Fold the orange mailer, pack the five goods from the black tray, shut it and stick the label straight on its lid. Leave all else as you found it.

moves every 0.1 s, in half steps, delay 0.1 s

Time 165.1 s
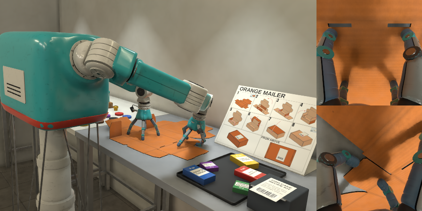C512 R543613565483597516430477567046t500470611i596500608m500530611r404500609e531544489 L486610587501600500496501600126t500573623i574500622m500426623r427500623e421535609

R500490502520498524500
R502486500526498528500 Li494500503m500506502
R502480500528500528500t500503500
R500476502528500528500t500504499
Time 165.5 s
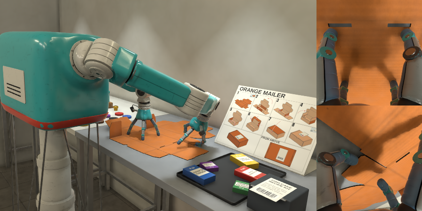C512 R543610565469590529435457562049t500467613i596500608m500530611r404500609e531546486 L486610587501600500496500600126t500573623i574500623m500426623r427500623e421535609

R500472502528500528500t500505498 Lt500497501r501500501
R500472504528500526500 Li493500502
R498476504526500526500t500506497 Lm500507502
R495480506520498522500t500506498
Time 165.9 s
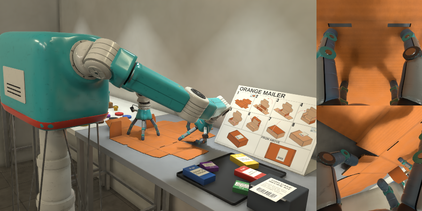C512 R543605565453576546445435552048t500468612i596500608m500530611r404500609e530550481 L486610587501600500496500600126t500573623i574500623m500426623r427500623e421535609

R495482508517498517500 Lm500507503
R491478509515500515500t500504500 Li492500503
R487472513515500515500
R482468519513500513500t500501502 Lm500508503
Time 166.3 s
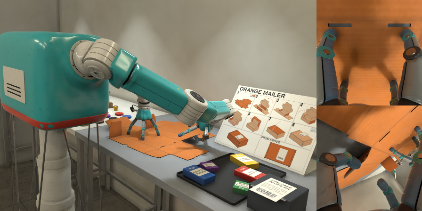C512 R542600566444564554454423544043t500474609i596500608m500530611r404500609e529552481 L486610587501600500496500600126t500573623i574500622m500426623r427500623e421535609

R478468522511500509500t500499502
R474470526512506501500t500497503e502506476 Lt500497502r501500500
R469480529511514489500t500496503 Li491500504m500508503
R465492533506522476500t500495504
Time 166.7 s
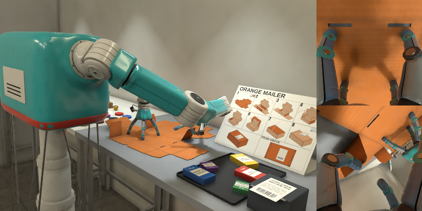C512 R537593570445557560457418539041t500475609i596500608m500530611r404500609e529553479 L486610587501600500496500600126t500573623i574500622m500426623r427500623e421535609

R459500539499522470500t500495503
R454504542489512469500
R452512546480500470500t500498500 Lt500497501i491500503m500509503
R452524546478494474500
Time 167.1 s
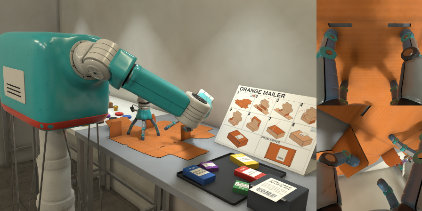C512 R529595579466570563445431547047t500469613i596500608m500530611r404500609e531552474 L486610587501600500496500600126t500573624i573500623m500427623r427500623e421535609

R456532542478494476500
R474522526485496485500 Lm500509504
R491506509t500501500
Lt500497501i490500503
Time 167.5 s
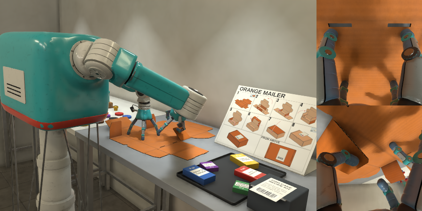C512 R521600586475582552434446553048t500468613i596500608m500530611r404500609e530549486 L486610587501600500496500600126t500573623i573500623m500426623r427500623e421535609

R502500500500500500500
R500504502498500498500t500501500 Lm500510503
R489524513488502495500
R480546524479504492500
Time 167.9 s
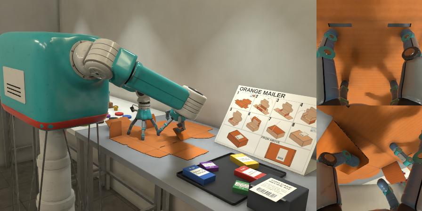C512 R521601586476583551434448554046t500470612i596500608m500530611r404500609e529549486 L486610587501600500496500600126t500573623i573500623m500427623r427500623e421535609

R482550523478504494500
R493536511484504495500
R504490496498502496500 Lt500496501
R514454483512500501500t500499502
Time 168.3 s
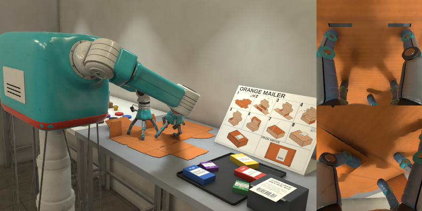C512 R518608589481590540433459562045t500471611i596500608m500530611r404500609e525549496 L486610587501600500496500600126t500573623i573500623m500427623r427500623e421535609

R537432467517502508500 Lm500510504
R554432453517506514500e535480425
R569450440510506519500t500500499e528482426 Li491500504r502500501
R574468428504502520500t500500498e520488431 Lm500511504
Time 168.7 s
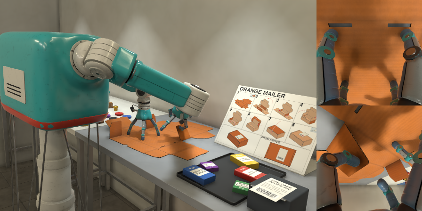C512 R526595581477583550438448558046t500470613i596500608m500530611r404500609e531546484 L486610587501600499496501600126t500573623i573500623m500427623r427500623e421535609

R555484416499498514500e516490427
R530494408496498504500
R500506406490498495500 Lm500511503
R476514412487496493500
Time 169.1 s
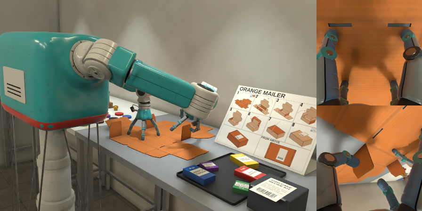C512 R536593562471582549441444559046t500470611i596500608m500530611r404500609e535543468 L486610587501600499496501600126t500573623i573500624m500427623r427500623e421535609

R453524418481494490500
R440530423477494490500
R434530424475496490500 Li491500502
R434532424475496488500
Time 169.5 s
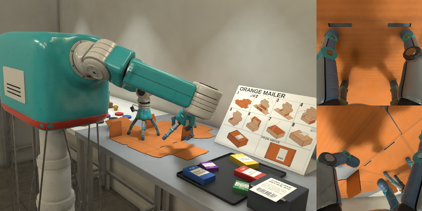C512 R525598544476590536435458564046t500470611i596500608m500530611r404500609e536541454 L486610587501600500496500600126t500573623i573500624m500427623r427500623e421535609

R438534430477494488500 Lm500511504
R445534439479494490500
R458534454482496494500
R467536465486498495500
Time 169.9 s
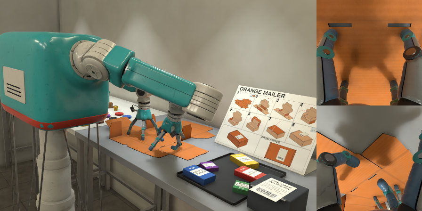C512 R512605529483597520430474567046t500470611i596500608m500530611r404500609e535540449 L486610587501600499496501600126t500573623i573500623m500427623r427500623e421535609

R478538480492498497500 Li490500504
R487536491496498498500 Lt500497502
R494522497498500500500
R500506500
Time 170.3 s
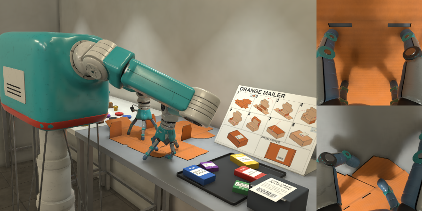C512 R508613525486598515429480567045t500471610i596500608m500530611r404500609e533544449 L486610587501600500496501600126t500573623i573500623m500427623r427500623e421535609

Lr502500501
Li491500503m500511504
R500502502t500498502
R494498505502500504500
R489494511505500506500
R489496513t500498502
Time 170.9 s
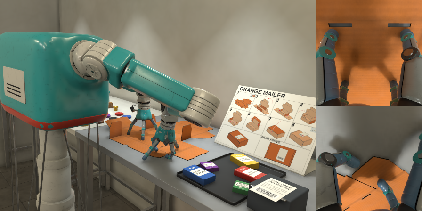C512 R508613525485598514429479568045t500471610i596500608m500530611r404500609e533545449 L486610587501600500496500600126t500573624i573500623m500427623r427500623e421535609

R491498511504500504500 Lt500496500
R495494508511500513500t500499501
R500490504522500524500
R502486500526500528500t500503500
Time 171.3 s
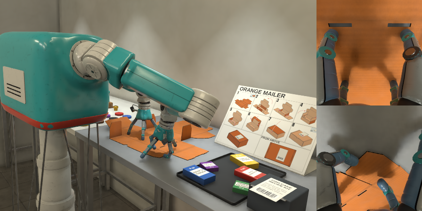C512 R506612527480596519431472566049t500467612i596500608m500530611r404500609e533545448 L486610587501600499496501600126t500573623i573500623m500427623r427500623e421535609

R500480500528498528500t500504500
R500476502528500528500t500505499 Lt500497502
R500472502528500528500t500506498
R500472504528500526500t500507498 Lt500498502
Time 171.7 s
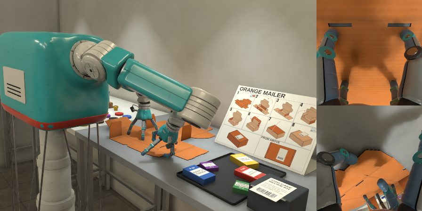C512 R506608527462585536438448559051t500466613i596500608m500530611r404500609e531543438 L486610587501600499496501600126t500572623i573500623m500427623r427500623e421535609

R497476506526500526500t500508497
R497480508520500522500t500508498
R495484508517500517500e491510489
R493478511517500515500e493508491
